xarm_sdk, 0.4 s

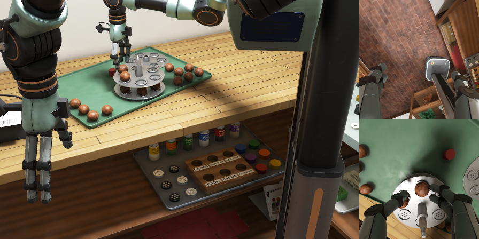R 491 -470 973, 1 0 -100, -17 -98 0, 42, tips 0 -30 146, 12 30 147, -12 29 147. L 419 366 1153, 0 0 -100, 0 -100 0, 126, tips 0 75 145, 12 -74 147, -12 -74 147. Base. Camera 143 951 1620, 8 -85 -52, -100 -9 -1
right.set_servo_cartesian([490.9, -470.5, 972.9, 180.0, -0.4, -9.9])
right.set_gripper_position(286)
right.move_thumb(0.0, -30.3, 145.9)
right.move_index(11.5, 29.8, 147.4)
right.move_middle(-11.5, 28.6, 146.9)
left.set_servo_cartesian([418.6, 365.6, 1153.0, 180.0, 0.1, 0.0])
left.set_gripper_position(850)
left.move_thumb(0.0, 75.1, 145.4)
left.move_index(11.5, -74.1, 146.5)
left.move_middle(-11.5, -74.1, 146.5)
base.move(0.0, 0.0, 0.0)

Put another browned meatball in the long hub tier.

right.set_servo_cartesian([523.0, -377.4, 975.1, 179.9, -3.9, -9.9])
right.set_gripper_position(292)
right.move_thumb(0.0, -30.8, 145.9)
right.move_index(11.5, 30.2, 146.4)
right.move_middle(-11.5, 29.4, 146.9)
left.set_servo_cartesian([418.9, 366.1, 1152.6, 179.9, 0.0, 0.0])
